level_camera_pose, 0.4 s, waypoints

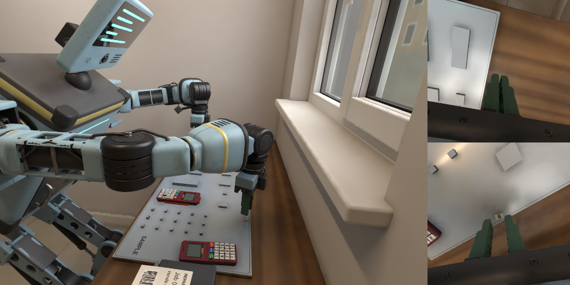R 111 406 590, -1 100 1, 44 0 90, 21. L -49 346 963, 0 100 0, 12 0 99, 3. Base. Camera 460, 2 34 94, 100 -4 0
R528601397499600501544500590021 L488587491500600500512500599003 B500500500

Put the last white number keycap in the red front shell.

R528608398500600500544500590021 L488587491500600500512500599006
